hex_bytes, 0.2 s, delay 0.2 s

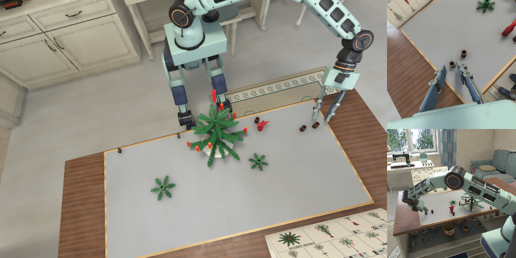R 426 778 406, -20 81 -55, -95 -1 32, 34. Camera 849, -12 90 43, 99 13 0

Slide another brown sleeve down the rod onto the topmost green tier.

81181F8E2800800800C0C
